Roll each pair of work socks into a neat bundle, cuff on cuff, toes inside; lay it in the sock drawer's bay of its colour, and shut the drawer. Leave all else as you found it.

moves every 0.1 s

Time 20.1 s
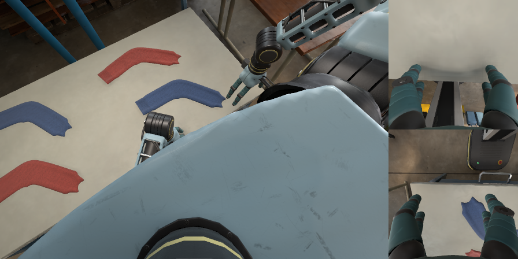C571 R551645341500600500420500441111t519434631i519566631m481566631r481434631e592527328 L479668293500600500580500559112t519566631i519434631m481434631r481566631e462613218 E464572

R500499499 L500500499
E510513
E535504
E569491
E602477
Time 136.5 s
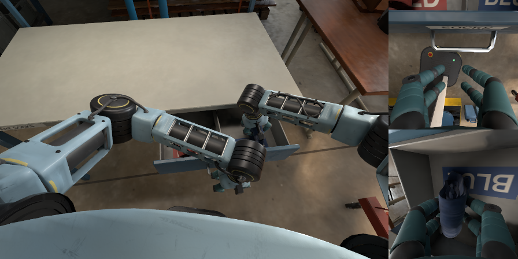C560 R563650341537592509408538488020t519483631i519520631m481519631r481481632e598572288 L530640284499600502599500513030t518524631i519478631m481477631r481523631e457581306 E507560

R466518495500499507500 L500532491503500500500
R468511496499499515500 L500532495504500500500
R480506497498500520500 L500531498504500500500
R493504498497500523500 L499530499504500500500
R504502500497500523500 L499521499503500500500
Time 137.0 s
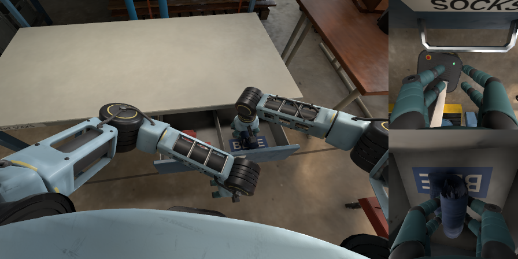C560 R554655340515599507402516487020t519483631i519520631m481519631r481481632e597576287 L530654283499600507599500513030t518524631i519478631m481477631r481523631e460586303 E507560

R508501500498500523500 L499511499
R508500501498500521500
R507499501499500518500
Rt500495500i500504500m500504500r500495500
R502499500500500505500t500483500i500514500m500515500r500485500
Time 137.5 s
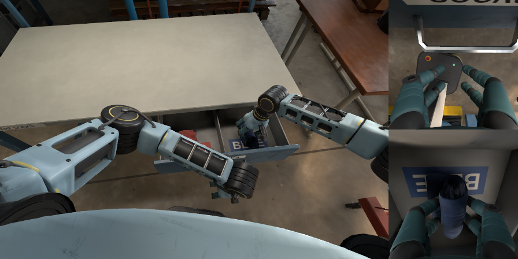C560 R556655340490599504401490486024t519481631i519522631m481521631r481479632e606577280 L530656283499600508599500513030t518524631i519477631m481477631r481523631e460587302 E507560

Rt500476500i500521500m500522500r500479500
Rt500480500m500519500r500481500
Ri500512499r500488499
hold
hold
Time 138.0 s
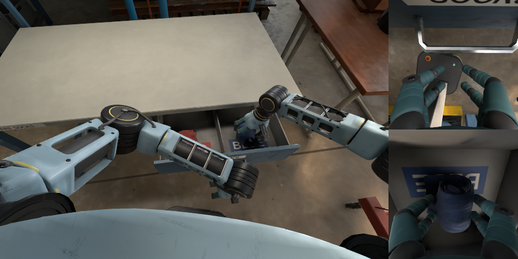C560 R556655340489599504401490486067t519458631i519541631m481541631r481459631e606577280 L530656283499600508599500513030t518524631i519477631m481477631r481523631e460587302 E507560

Ri500501500
hold
hold
hold
hold
hold
R498500499
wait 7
R499498499t500494500i500506500m500507500r500494500
R499492499500500499500t500492500i500508500m500509500r500492500e501494503
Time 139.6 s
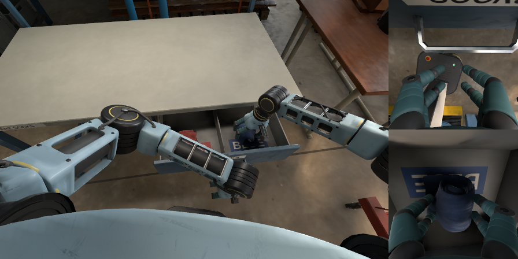C560 R556655340489599504401490486072t519456632i519544631m481544632r481456631e606577280 L530656283499600508599500513030t518524631i519478631m481477631r481523631e460586302 E507560

R498483499500500498500r500492500
R498475499500500497500
R498469499500500497500t500499500i500499500m500501500r500501500
R498464499500500496500t500505500i500491500m500492500r500510500
R498459499501500496500t500503500i500497500m500497500r500503500
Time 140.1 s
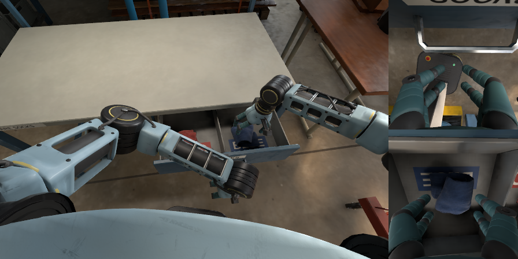C560 R556644340493600504401494487076t519453632i519545631m481547632r481455631e608572281 L530656283499600508599500513030t518524631i519477631m481477631r481523631e460586302 E507560

R498455499501500496500t500506500i500490500m500491500r500509500
R499453498500500496500t500500499i500502500m500500499r500498500
R499450497500500496500
R499451497t500498500
R499465498500500498500m500502500
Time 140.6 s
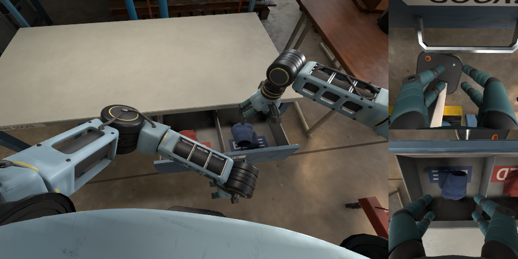C560 R556624339498600506401499487075t519454631i519545631m481545631r481455631e610565282 L530656283499600508599500513030t518524631i519478631m481477631r481523631e460586302 E507560

R499481499
hold
hold
hold
hold
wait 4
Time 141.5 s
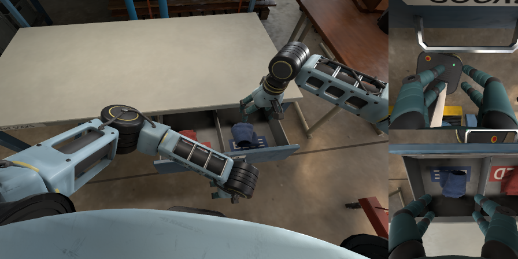C560 R556621339499600505401499487076t519454631i519546631m481546631r481455631e610563282 L530656283499600508599500513030t518524631i519477631m481477631r481523631e460586302 E507560

R496521498500505494500t500495500i500505500m500505500r500494500e491505507
R493541497501510489500e482512513
R491556497501513486500r500495500e475518516
R491555497501512487500
R494548498501508489500
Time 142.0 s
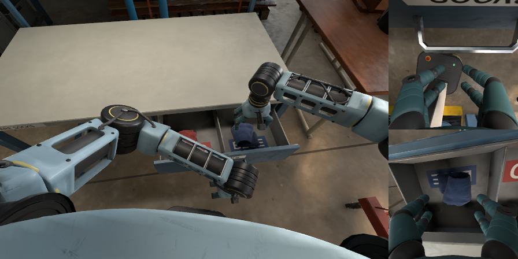C560 R554637339513599505401513499085t519449631i519550631m481551631r481449631e603568286 L530656283499600508599500513030t518524631i519477631m481477631r481523631e460586302 E507560

R496542498500503492500
R498536499500501494500
R499533499500500495500
R499528499501500496500
R499522499501500497500
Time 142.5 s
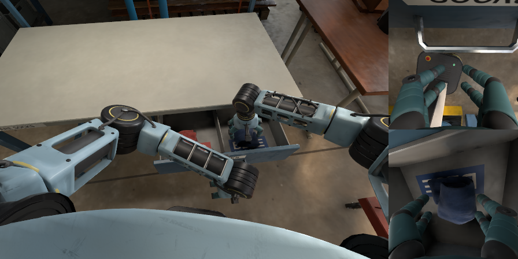C560 R553653339523597504403523502085t519449631i519550631m481551631r481449631e596575289 L530656283499600508599500513030t518524631i519478631m481477631r481523631e460587302 E507560

R499514499
R499506499
hold
Rt500505500i500495500m500494500r500505500
Rt500511500i500488500m500488500r500511500
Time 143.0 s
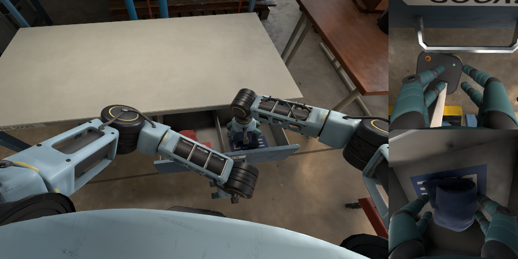C560 R553657339524597505403524502082t519451631i519549631m481549631r481451631e594577289 L530656283499600508599500513030t518524631i519478631m481477631r481523631e460587302 E507560

Rt500511500m500488500r500511500
Rt500511500i500489500m500488500r500511500
Rt500511500i500489500m500488500r500511500
Rt500511500i500488500m500488500r500512500
Rt500512500i500488500m500488500r500512500
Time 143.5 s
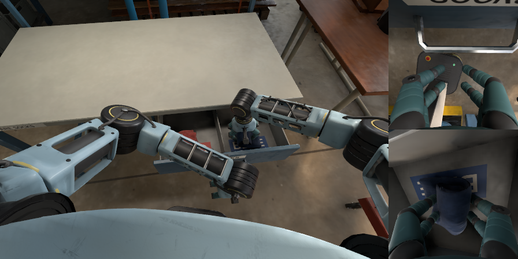C560 R553657339524597505403524502047t519468631i519532631m481532631r481467631e594577289 L530656283499600508599500513030t518524631i519477631m481477631r481523631e460587302 E507560

Rt500505499i500492499m500492499r500508499
Rt500515496i500478494m500478494r500522494
Rt500523492i500466486m500466486r500534486
Rt500520494i500471489m500471489r500529489
Rt500511497i500486495m500485495r500515495
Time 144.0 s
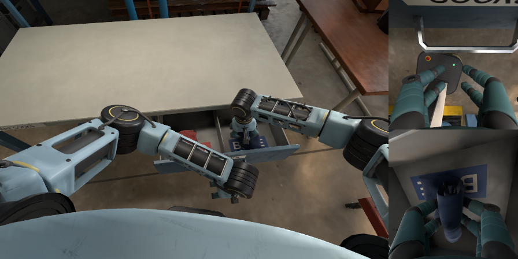C560 R553657339524597505403524503013t519484629i519513628m481514628r481484629e594577289 L530656283499600508599500513030t518524631i519477631m481477631r481523631e460587302 E507560

Rt500506500i500494499m500492499r500509498
Rt500504500i500497500m500496500r500505499
Rt500502501i500499501m500498501r500503500
Ri500499501m500498500r500502500
Rt500501500i500500501m500499500r500501500
Rt500501500m500499500r500501500
Ri500499500m500500501r500501500
Ri500500501r500500501
Rt500501500m500500501
Rm500499500
Ri500499499
hold
R500500499500499500500t500501500i500499499
R501500499500499503500
